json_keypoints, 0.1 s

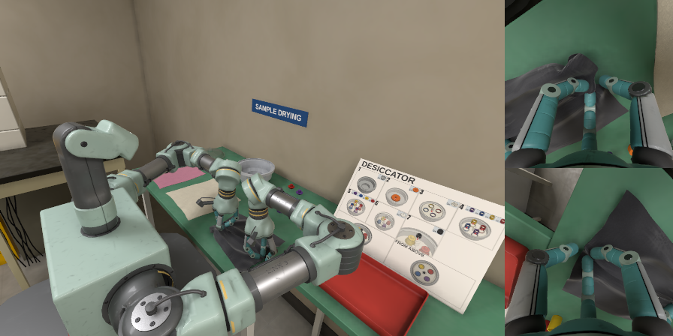R 417 -62 12, 1 -14 -99, -5 99 -14, 13, tips 0 -27 147, 12 5 143, -4 0 142. L 405 137 12, -1 14 -99, -5 99 14, 14, tips 0 26 147, 9 -3 142, -9 -3 142. Base. Camera -9 -484 616, 60 67 -44, 76 -65 3
{"right": {"points": [415.5, -45.2, 131.0, 417.6, -78.4, 14.6, 415.8, -45.5, 9.9], "thumb": [0.0, -26.8, 146.6], "index": [11.7, 4.9, 142.9], "middle": [-4.4, 0.2, 142.0]}, "left": {"points": [406.5, 119.8, 130.5, 404.2, 153.7, 14.1, 405.9, 119.7, 9.3], "thumb": [0.0, 26.4, 146.6], "index": [9.4, -3.1, 142.5], "middle": [-8.8, -2.7, 142.0]}, "base": [0.0, 0.0, 0.000]}

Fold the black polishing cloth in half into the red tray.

{"right": {"points": [416.3, -45.9, 136.8, 418.1, -72.9, 19.4, 417.0, -53.1, 16.6], "thumb": [0.0, -26.9, 146.6], "index": [5.8, 3.8, 141.0], "middle": [2.3, -0.9, 138.5]}, "left": {"points": [406.8, 119.7, 136.6, 405.1, 146.6, 19.2, 406.1, 126.8, 16.4], "thumb": [0.0, 26.5, 146.6], "index": [2.4, -1.3, 139.4], "middle": [-2.5, -2.1, 139.1]}, "base": [0.0, -0.1, 0.000]}
